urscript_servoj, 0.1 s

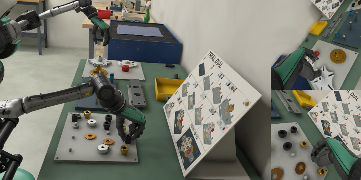R joints 97 61 -72 80 91 -64 -10, 655 -334 23, -1 1 -100, 89 45 0, 11, tips 15 35 124, 24 61 125, 6 62 125, -10 40 64, -21 39 58. L joints 128 81 -89 97 102 -75 -9, 543 385 138, 0 0 -100, -89 45 0, 35, tips 15 -21 124, 23 -72 125, 6 -72 125, -10 -40 66, -21 -39 60. Torso joints 135. Base. Camera 576 -1062 505, 11 91 -40, 99 -8 9
servoj([1.6995, 1.0732, -1.2510, 1.3946, 1.5896, -1.1106, -0.1757]) # right
rq_move(225) # right
set_thumb([0.015, 0.035, 0.124]) # right
set_index([0.024, 0.061, 0.125]) # right
set_middle([0.006, 0.062, 0.125]) # right
set_ring([-0.010, 0.040, 0.064]) # right
set_little([-0.021, 0.039, 0.058]) # right
servoj([2.2263, 1.4131, -1.5532, 1.6873, 1.7848, -1.3147, -0.1624]) # left
rq_move(161) # left
set_thumb([0.015, -0.021, 0.124]) # left
set_index([0.023, -0.072, 0.125]) # left
set_middle([0.006, -0.072, 0.125]) # left
set_ring([-0.010, -0.040, 0.066]) # left
set_little([-0.021, -0.039, 0.060]) # left
set_torso([0.135])
set_base([0.000, 0.000, 0.0000])

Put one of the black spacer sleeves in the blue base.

servoj([1.7001, 1.0724, -1.2509, 1.3932, 1.5896, -1.1112, -0.1761]) # right
rq_move(255) # right
set_thumb([0.018, 0.057, 0.115]) # right
set_index([0.022, 0.049, 0.122]) # right
set_middle([0.006, 0.053, 0.121]) # right
set_ring([-0.010, 0.040, 0.061]) # right
set_little([-0.020, 0.039, 0.055]) # right
rq_move(160) # left
set_index([0.024, -0.072, 0.125]) # left
set_base([0.000, 0.000, 0.0004])
